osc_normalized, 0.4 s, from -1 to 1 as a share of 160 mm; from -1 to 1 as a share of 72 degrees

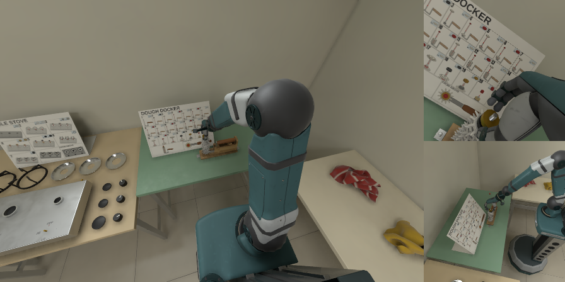R 552 107 185, 1 14 -99, 100 -2 0, 38, tips 15 20 124, 24 73 125, 6 73 126. Base. Head -10 50. Camera 16 160 778, 63 -11 -77, -17 -98 0

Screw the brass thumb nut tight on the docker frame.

[-0.007, 0.017, -0.003, -0.259, -0.074, 0.369, 0.21, 0.000, 0.000, 0.000, 0.000, 0.000, 0.000, 0.000, 0.000, 0.000, 0.000, 0.000, 0.000, 0.000, 0.000]
